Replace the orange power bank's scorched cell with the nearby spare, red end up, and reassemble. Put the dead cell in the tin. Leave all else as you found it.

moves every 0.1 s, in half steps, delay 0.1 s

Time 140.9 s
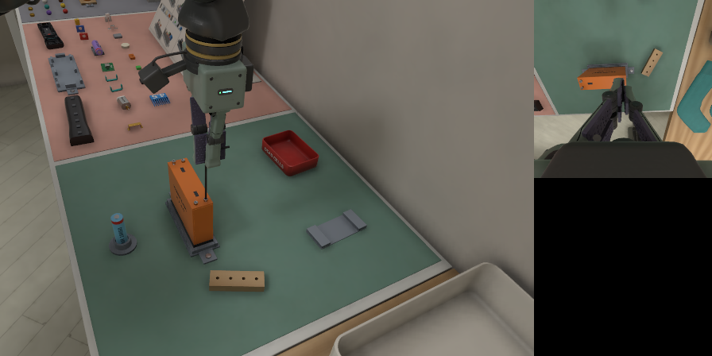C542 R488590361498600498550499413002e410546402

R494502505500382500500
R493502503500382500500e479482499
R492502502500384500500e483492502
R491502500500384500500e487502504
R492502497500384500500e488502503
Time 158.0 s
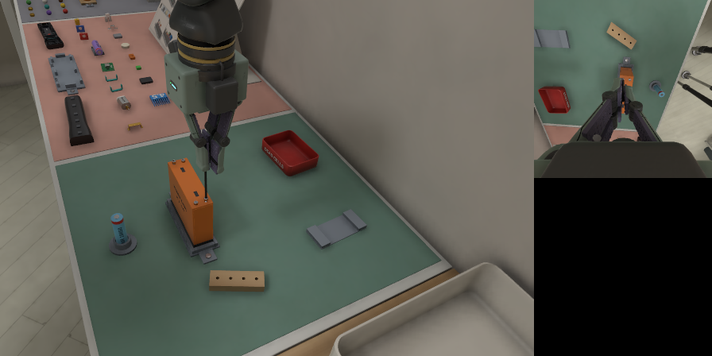C542 R487589358500600500422500437002e406535398

hold
hold
R500496500500516500500
R497488499500534500500
R496486497500566500500e505526511
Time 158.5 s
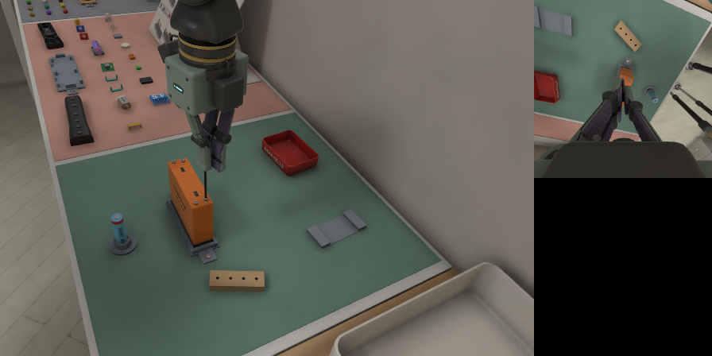C542 R487589358500600500427500431002e406533398

R495488498500594500500e510538515
R495490503500608500500e508540516
R492490506502610499500e505540515
R486494513502610499500
R485498519500608500500e487522511
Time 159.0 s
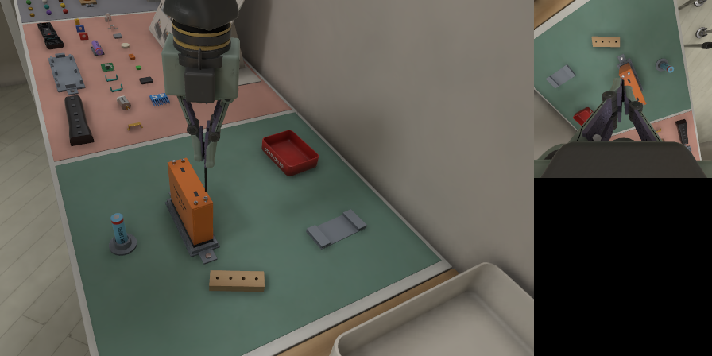C542 R486586359500600500400500507002e408542401

R484500526501610502500e478512510
R481500529501608502500e473504509
R481502534500610500500e469506508
R481502538500610500500e465498506
R482502540500608500500e465498506
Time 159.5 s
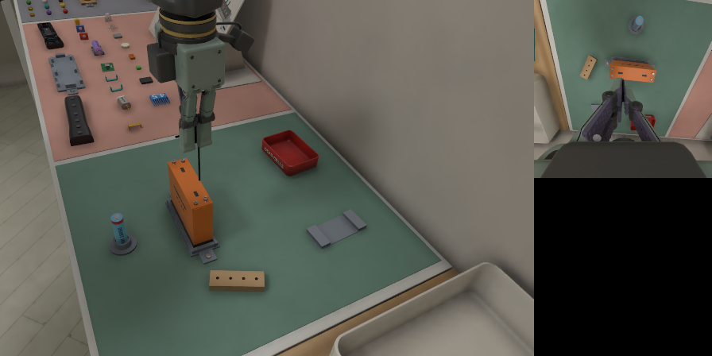C542 R481585366500600500453500588002e402546404

R482500540500610500500e464496504
R483502539500610500500e468496502
R485502538500610500500e473502504
R486500536502610499500e477500502
R489500532502608499500e481504502
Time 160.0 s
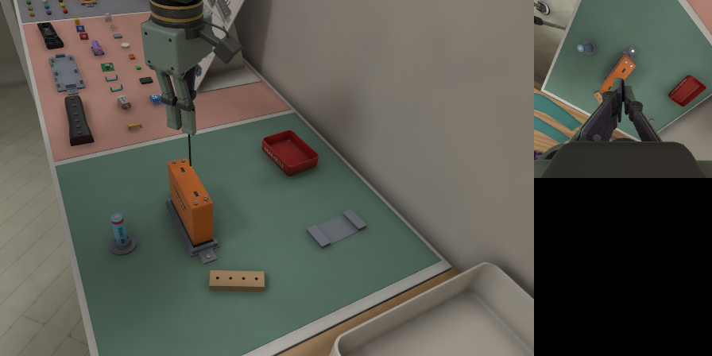C542 R476586376500600499551500586002e393546405

R492500529501610502500e485500501
R495502522501610502500e492502502
R498502514500608500500e491496500
R502500508500608500500e497496499
R504498503500612500500e501492497
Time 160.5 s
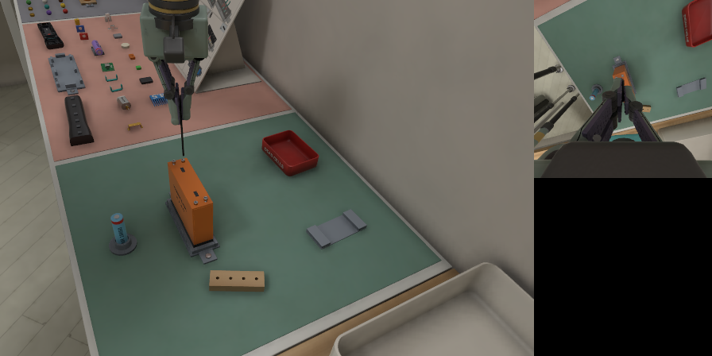C542 R474586383500600499600500504002e389546405

R506500499500612500500e504500500
R505500496500608500500e507504501
R505500496500604500500e504496498
R503500496500564500500
hold
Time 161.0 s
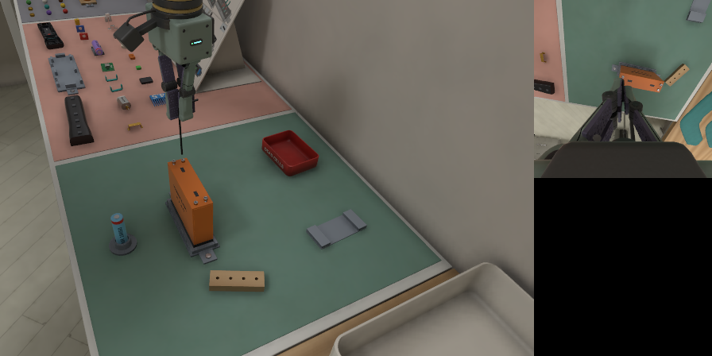C542 R475586383500600500557500418002e390546405

R500500500500504500500
hold
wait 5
R503502501
R503506501499500503500
R502508499
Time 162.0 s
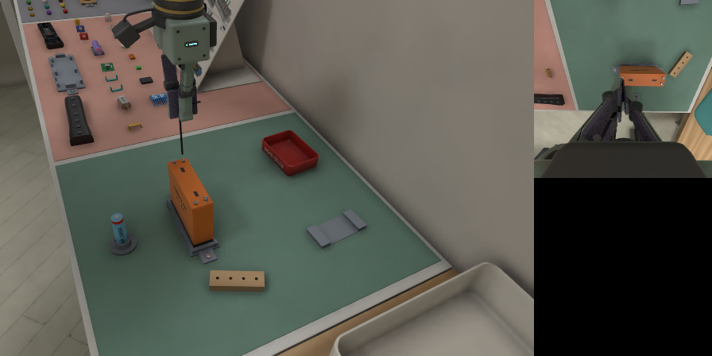C542 R476586383499600500548500412002e391546405

R500506500
R501506502
R503506501501500502500
R502506499
R500506500
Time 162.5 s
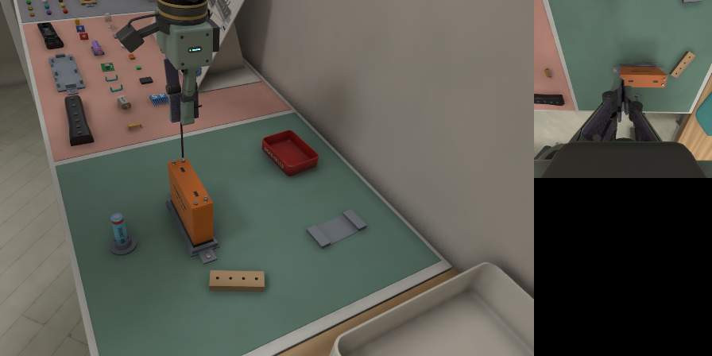C542 R476588383497600500548501412002e392546405

R500508500
R500510500
R500508500
hold
hold
R500502500500488500500
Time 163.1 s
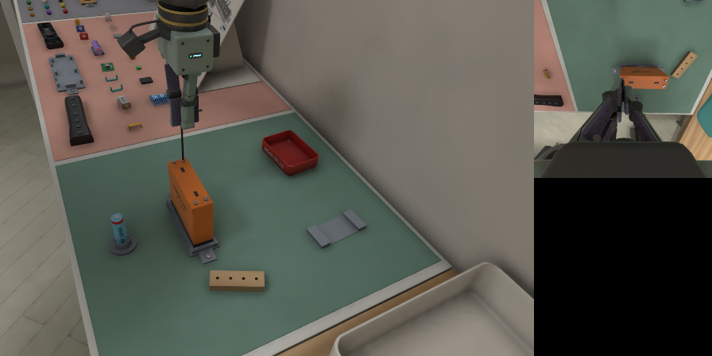C542 R476590383498600500548501412002e392547405

R499502503500472500500
R498502505500436500500e488476493
R496502506500404500500
R494502505500386500500
R493502503500386500500
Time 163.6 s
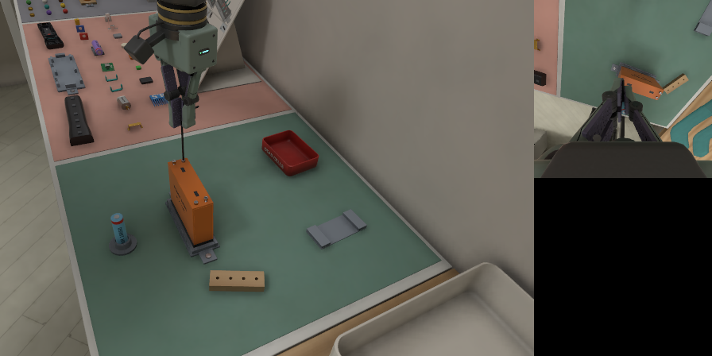C542 R475590384498600498581501441002e390543404

R492502502500386500500e483488497
R492502502500386500500e488508503
R493502499500382500500e488508503
R492502497500382500500e487504502
R493502495500386500500e488496499
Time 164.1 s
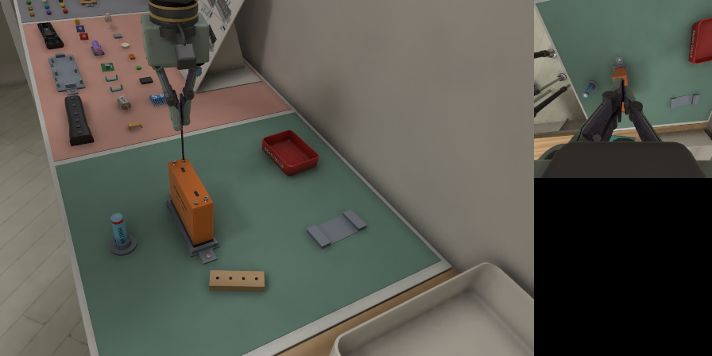C542 R473590384500600497590501543002e385540403

R496502495500388500500e492506502
R497502493500384500500e491500500
R497502493500384500500e496504502
R498502492500384500500e501504502
R501502493500382500500e503502501
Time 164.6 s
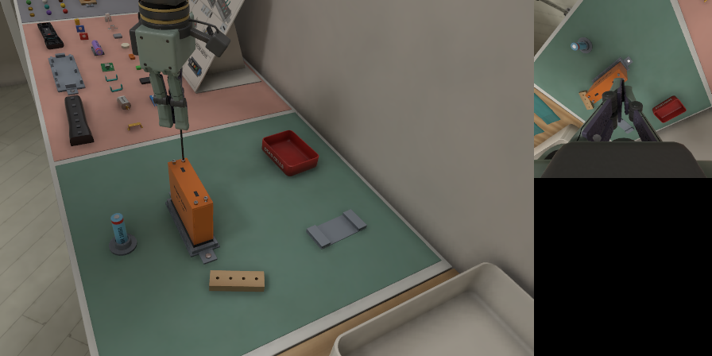C542 R472590383502600499507501600002e383540403

R503502492500386500500e507504501
R505502493500384500500e508494498
R506502495500384500500e511498499
R507502497500386500500e513496498
R510502497500384500500e516504501
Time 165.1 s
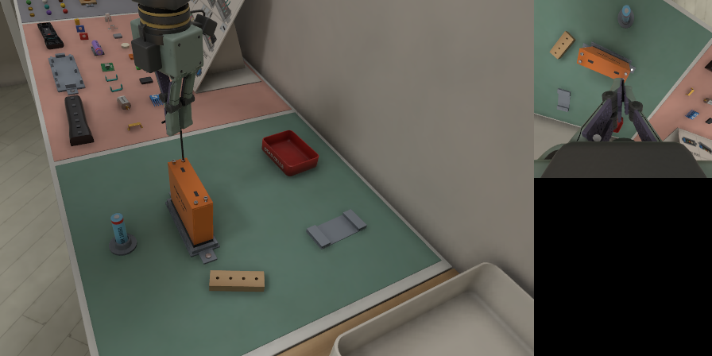C542 R473590380502600501415501553002e385540403

R508502498500384500500e514494498
R509502500500384500500e515500499
R508502503500386500500e512494497
R509502505500384500500
R507502505500392500500
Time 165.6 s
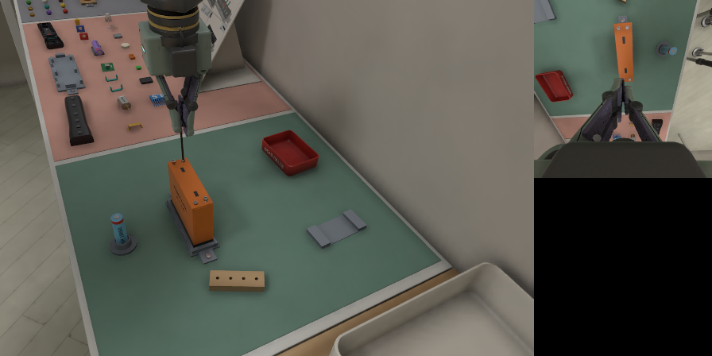C542 R475590380500600502413501451002e388539403

R504502505502430499500
hold
hold
R500502500500500500500
hold
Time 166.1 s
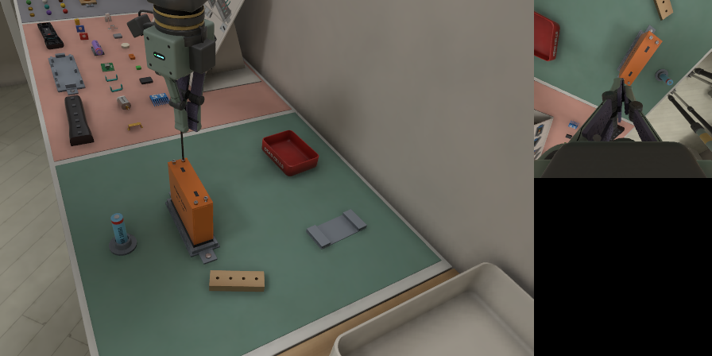C542 R476590381499600502449501414002e388533400

R500500500500504500500
R500496500500516500500
R498490501500532500500
R496486500497566499500e500528513
R495486498496598500500e499544521
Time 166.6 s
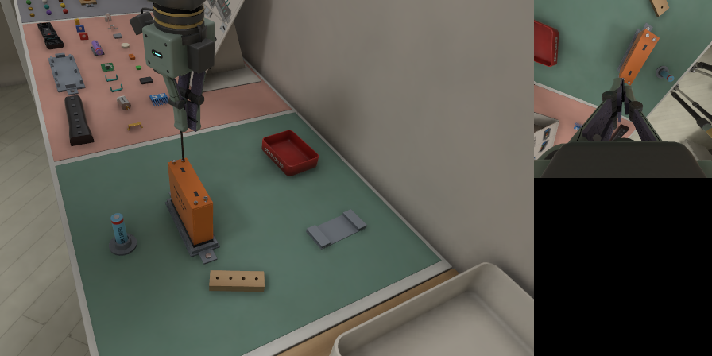C542 R476589381499600502439501421002e388534400

R493488499497614499500e502546519
R494490501500616500500e505540515
R494494501500616500500e510544515
R496498500501616502500e503520507
R494502501501618502500e499508503
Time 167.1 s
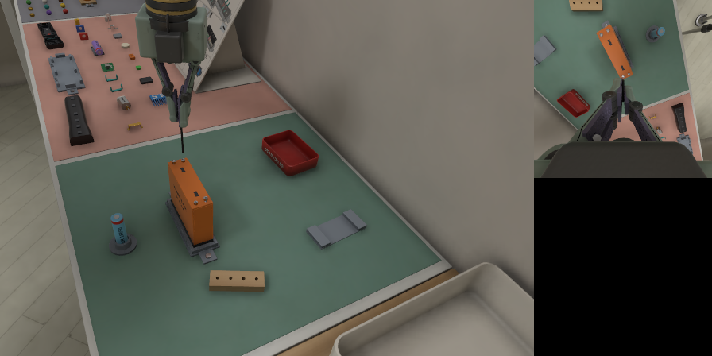C542 R474586381501600500400501508002e389545405

R495500503502618499500e494502501
R495500504499618498500e492504502
R496500506500616500500e493498499
R498500505500614500500e497498499
R501500506500616500500e496492497
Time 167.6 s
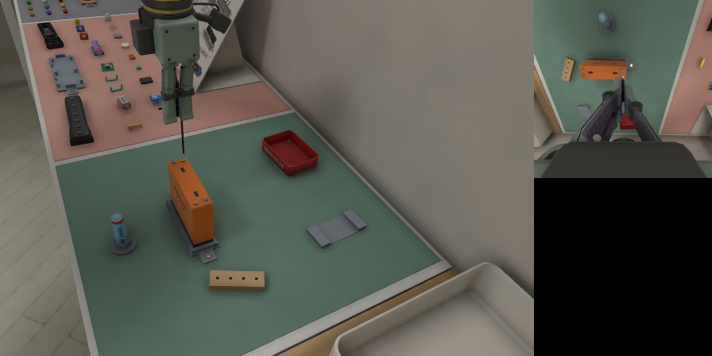C542 R473586382501600500461500592002e388546405

R501500506500614500500e501504502
R501500506500614500500e500498500
R503500505500616500500e503502501
R504500505502616499500e501494497
R506500504502618499500e504504500
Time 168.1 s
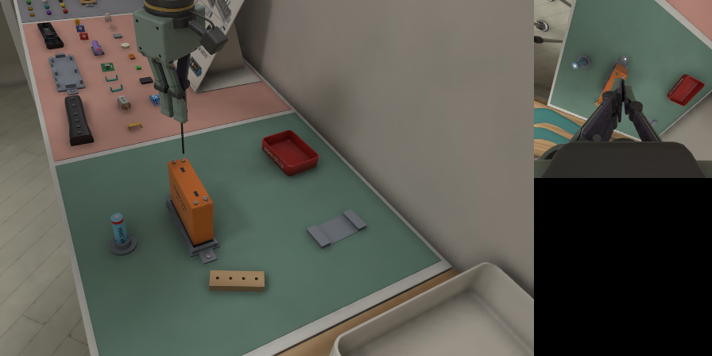C542 R473586383500600500562500578002e388546405

R506500504500618500500e507504501
R507500501500618500500e510506502
R506500499500618500500e505492497
R505500497500618500500e505494497
R505500497500618500500e505494497
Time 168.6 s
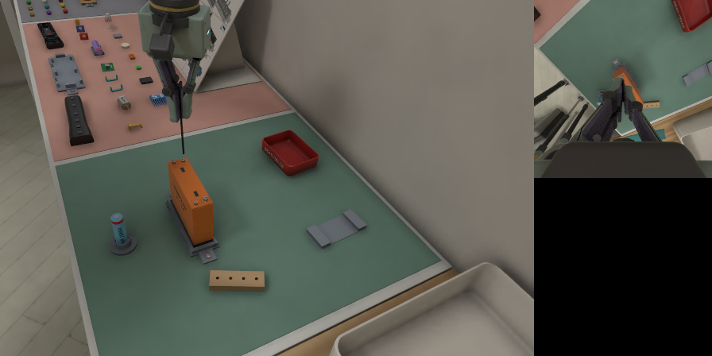C542 R474586384500600500598500481002e389546405

R505500496500618500500e506500499
R505500496502610499500
R503500496502568499500
R500500500500526500500
hold
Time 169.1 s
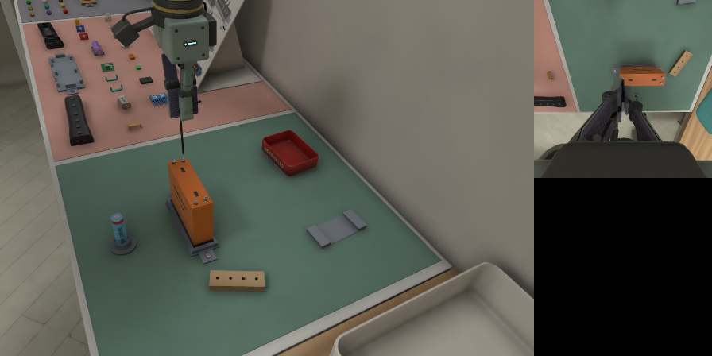C542 R476586383500600500542500409002e391548406

R500500500
hold
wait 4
R499504498
R501506497503500501500
R502506499
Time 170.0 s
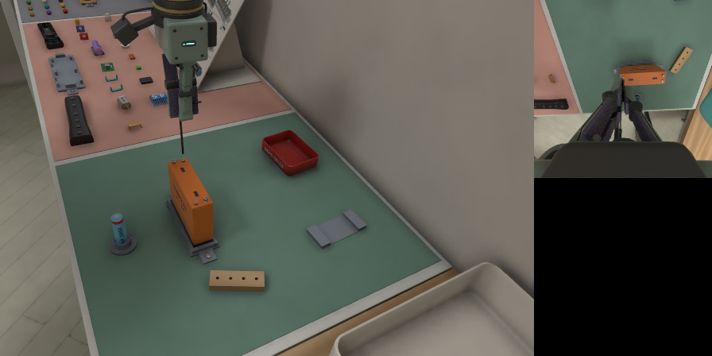C542 R476586383500600500541500409002e391548406

R502506499
R499508498
R499508498503500501500
R500506500
R500506500
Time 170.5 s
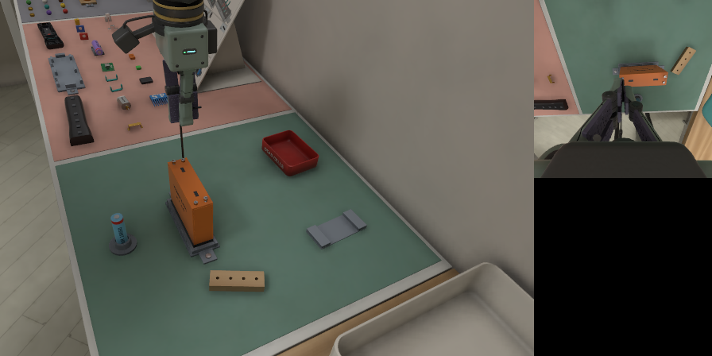C542 R476588382499600502541502409002e392548406

R498508501
R498508501
R500506500
hold
hold
